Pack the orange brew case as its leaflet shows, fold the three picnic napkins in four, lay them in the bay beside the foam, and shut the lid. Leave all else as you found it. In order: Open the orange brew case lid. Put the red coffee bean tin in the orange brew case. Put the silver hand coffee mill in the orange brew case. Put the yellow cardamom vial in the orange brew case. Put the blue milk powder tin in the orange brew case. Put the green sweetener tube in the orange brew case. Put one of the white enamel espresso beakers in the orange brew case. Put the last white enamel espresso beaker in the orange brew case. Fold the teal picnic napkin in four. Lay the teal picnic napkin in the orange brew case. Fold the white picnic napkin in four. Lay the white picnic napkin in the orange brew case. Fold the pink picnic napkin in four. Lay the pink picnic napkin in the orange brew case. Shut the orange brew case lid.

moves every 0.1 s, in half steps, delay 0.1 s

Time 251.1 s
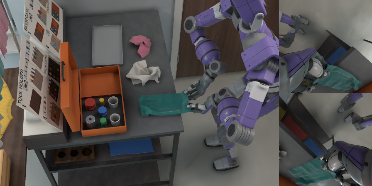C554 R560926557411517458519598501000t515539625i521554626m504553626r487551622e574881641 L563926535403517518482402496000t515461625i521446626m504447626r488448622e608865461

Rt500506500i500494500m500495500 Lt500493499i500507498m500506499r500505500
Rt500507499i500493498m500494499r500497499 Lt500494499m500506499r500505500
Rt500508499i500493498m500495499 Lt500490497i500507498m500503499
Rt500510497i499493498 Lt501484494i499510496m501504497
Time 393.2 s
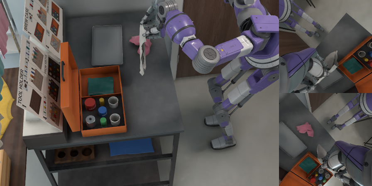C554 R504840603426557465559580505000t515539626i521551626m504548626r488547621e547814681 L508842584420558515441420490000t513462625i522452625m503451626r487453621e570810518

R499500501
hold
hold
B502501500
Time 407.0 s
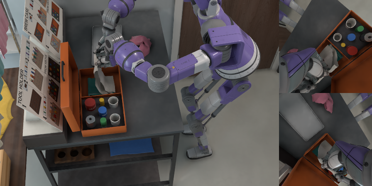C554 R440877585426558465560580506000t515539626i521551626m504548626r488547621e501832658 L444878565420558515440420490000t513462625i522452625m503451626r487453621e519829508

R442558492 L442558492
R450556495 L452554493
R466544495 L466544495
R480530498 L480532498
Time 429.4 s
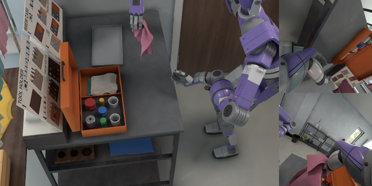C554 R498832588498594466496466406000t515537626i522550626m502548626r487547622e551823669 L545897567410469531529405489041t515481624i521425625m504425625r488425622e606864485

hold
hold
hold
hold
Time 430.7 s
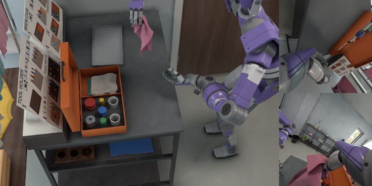C554 R499823588498594466496466406000t515537626i522550626m502548626r487547622e550817666 L532892570424448539545415475036t515478624i521427625m504427625r488426622e603863486

R499468501 L454484509511514521500
R500466500 L454484509511516521500
R500468500e501476493 L455484507509516520500r500501500
R501468499e501474493 L456478509511514521500t500496500i500502500m500501500
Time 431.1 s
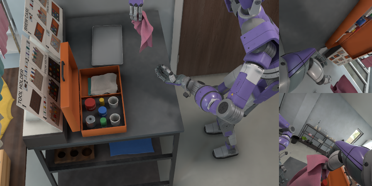C554 R499816588498594466496466406000t515537626i522550626m502548626r487547622e550813664 L523888571437434542554425463038t515479624i521427625m504427625r488426622e599864489

R500472500 L458474510512514522500t500499500i500501500
R500480500 L458470510512516522500t500495500i500503500
L458470510513516521500t500502500i500499500
L457470511513516521500i500499500
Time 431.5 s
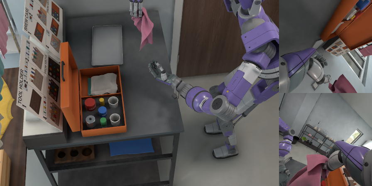C554 R499812588498594466496466406000t515537626i522550626m502548626r487547622e550810663 L515882573453422541561437451033t515476624i521429625m504428625r488427622e591864494

L457470511513516521500i500499500
L457470511512516522500e452492545
L459470511512514522500
L458470513513514521500
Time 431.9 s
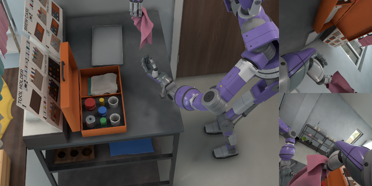C554 R499812588498594466496466406000t515537626i522550626m502548626r487547622e550810663 L507875576472412538563453438037t515479624i521428625m504428625r488427622e582862504

L461472510512514519500
L475480506507510512500
hold
hold
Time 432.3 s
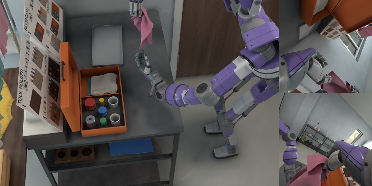C554 R498812588498594466496466406000t515537626i522550626m502548626r487547622e550810663 L502871577482408535562462431037t515479624i521428625m504428625r488427622e577863511

L500500500
hold
hold
hold
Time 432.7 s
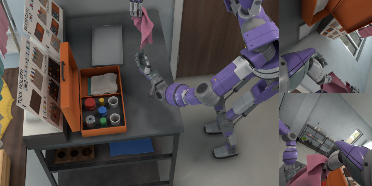C554 R498812588498594466496466406000t515537626i522550626m502548626r487547622e550810663 L502871577482408535562462432037t515479624i521428625m504428625r488427622e577863511

hold
hold
hold
hold
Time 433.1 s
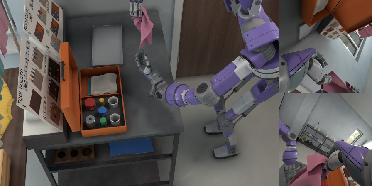C554 R499812588498594466496466406000t515537626i522550626m502548626r487547622e550810663 L502871577482408535562462432037t515479624i521428625m504428625r488427622e577863511

hold
hold
L497474509t500498500i500501500r500501500
L495452517t501493499i500504499m500502499r500502500
L493450516t500499500i500501500m499500500
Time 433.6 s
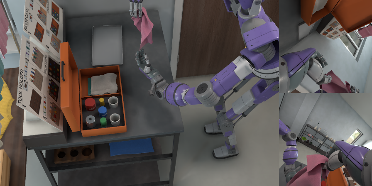C554 R499812588498594466496466406000t515537626i522550626m502548626r487547622e550810663 L501866579482408535562462432034t515477624i521429625m504428625r488428622e576860510

L495468511t500493499i500504500m500502500
L495476509t499502501i500499501m500501501
L496480507t500496500i500502500m500501500
L497486506t500503501i500499500
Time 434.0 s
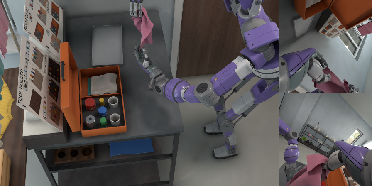C554 R498812588498594466496466406000t515537626i522550626m502548626r487547622e550810663 L500860581482408535562462432030t515475624i521431625m504430625r488429622e575858509

Li500499500
hold
Lt500497500i500502500m500502500r500503500
Lt500495500i500505500m500504500r500506500
Lt500495500m500504500
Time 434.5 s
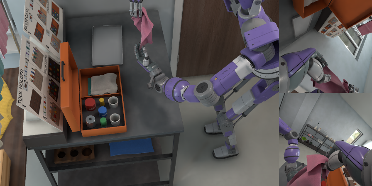C554 R499812588498594466496466406000t515537626i522550626m502548626r487547622e550810663 L500860581482408535562462432027t515473624i521432625m504432625r488432622e575858509

Lt500495500i500505500m500504500r500506500
Lt500496500i500505500m500504500r500506500
Lt500496500i500505500m500504500r500506500
Lt500496500i500505500m500504500r500506500
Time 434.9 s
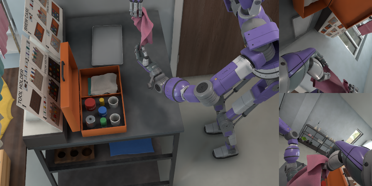C554 R499812588498594466496466406000t515537626i522550626m502548626r487547622e550810663 L500860581482408535562462432016t515468624i521438625m504437625r488439622e575858509

Lt500495500i500505500m500504500r500506500
Lt500495500i500505500m500504500r500506500
Lt500495500i500505500m500504500r500506500
Lt500495500i500506500m500505500
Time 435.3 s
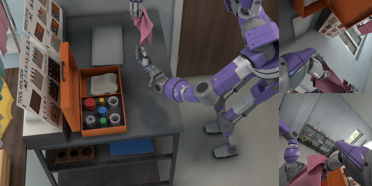C554 R499812588498594466496466406000t515537626i522550626m502548626r487547622e550810663 L500860581482408535562462432005t515463625i521444626m504441625r488446622e575858509

Lt500495500i500506500m500505500r500506500
Lt500495500i500506499m500505500r500505499
Lt500494499i500507498m500505500
Lt500493499m500505500
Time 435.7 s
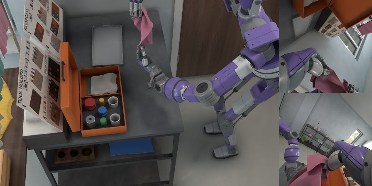C554 R499812588498594466496466406000t515537626i522550626m502548626r487547622e550810663 L500860581482408535562462432000t515460625i522448626m504448625r488453621e575858509

Lt500495499i499503499m500505500r500501500
Lt500497499m500501500
Lt501489496i499508497m500503498
Lt502481493i499512495m501504497
Lt503476490i498515494m501506497
hold
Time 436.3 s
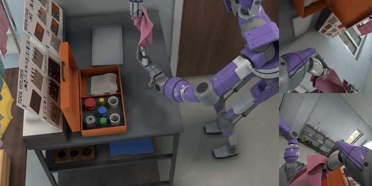C554 R499812588498594466496466406000t515537626i522550626m502548626r487547622e550810663 L500860581482408535562462432000t515459625i522448626m504449625r488453621e575858509

hold
hold
Lt504477491
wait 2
R502506510500502500500 L510496490497490492500
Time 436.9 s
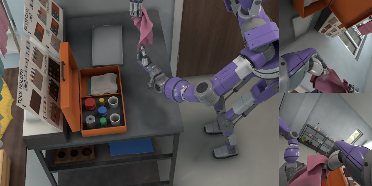C554 R499812588498594466496466406000t515537626i522550626m502548626r487547622e550810663 L500860581482408535562462432000t513458625i518448626m504450625r488453621e575858509

R503510517500504500500t503531486i497482491 L519490480492480485500
R505512521500506500500t503529487i497483492m502491495 L526486475491474480500
R506510522500506500500t503528488 L528486476491474480500e543496445
R504512523500506500500t503527489i498483493 L526488478492476479500
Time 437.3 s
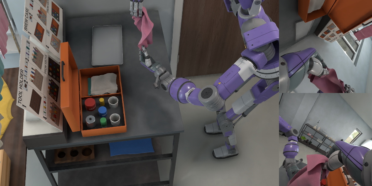C554 R499814591497594466493466406000t515538625i521551626m502548626r487547622e551812668 L504858577467412535567452443000t513458625i518448626m504450625r488453621e584857497

R502512521499506499500t503526490 L523488478492476479500
R502512521499506499500t503525490i498483493m503492496 L523488478491476480500
R504512523500506500500 L526486478491476480500
R506516517500508500500 L526486478489476479500
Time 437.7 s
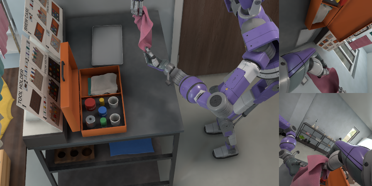C554 R500816596496594466489465407000t515538625i521550626m503548627r487547622e553815674 L508856572449421533567439458000t513459625i518448626m504450625r488453621e591857490

R507520512500512500500i498485493 L525486479491476478500
R509522508500512500500 L521482481491478475500
R509522508500512500500 L519478485492482471500
R509522508500512500500t504526490 L518476487492484468500
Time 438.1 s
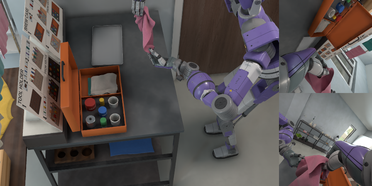C554 R501820598493594466481465408000t513537625i517550625m504549627r487547622e556818680 L512853568431433528561425473000t513459625i518449626m504450625r488453621e592851486

R510522510500514500500 L519478485493484466500
R512522508500512500500 L519478488493484466500
R509522508500512500500e519502526 L519476488493486466500e479444499
R509522508500512500500 L518476487492486465500
